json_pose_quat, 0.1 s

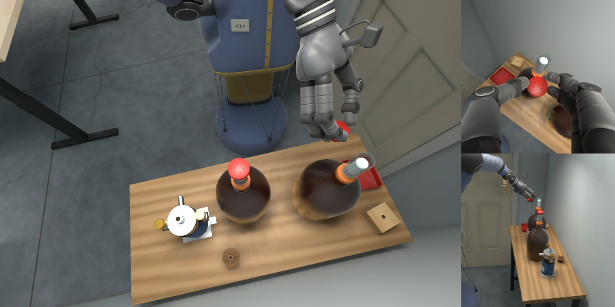R 674 113 382, 62 33 -72, 62 -76 19, 34, tips 0 -30 176, 15 25 177, -15 29 178. Base. Camera 873 -78 753, -39 -6 -92, 5 99 -9
{"arm": {"position": [0.674, 0.113, 0.382], "rotation": [0.041, -0.861, -0.342, -0.374], "gripper": 0.034, "thumb": [0.000, -0.030, 0.176], "index": [0.015, 0.025, 0.177], "middle": [-0.015, 0.029, 0.178]}, "base": [0.000, 0.000, 0.000]}

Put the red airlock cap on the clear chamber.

{"arm": {"position": [0.673, 0.119, 0.409], "rotation": [0.029, -0.868, -0.324, -0.376], "gripper": 0.030, "thumb": [0.000, -0.027, 0.176], "index": [0.015, 0.026, 0.177], "middle": [-0.015, 0.025, 0.177]}}
